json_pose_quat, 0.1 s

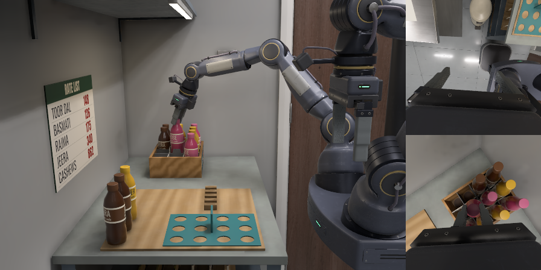R 623 -498 211, 37 -20 -91, -47 -88 0, 28. L 218 381 336, 0 0 -100, 0 -100 0, 110. Base. Camera 437 1048 510, 5 -97 -23, -100 -5 -2
{"right": {"position": [0.623, -0.498, 0.211], "rotation": [0.051, 0.948, -0.236, 0.209], "gripper": 0.028}, "left": {"position": [0.218, 0.381, 0.336], "rotation": [0.000, -1.000, 0.000, 0.001], "gripper": 0.110}, "base": [0.000, 0.000, 0.000]}

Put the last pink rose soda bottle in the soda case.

{"right": {"position": [0.622, -0.499, 0.183], "gripper": 0.018}}
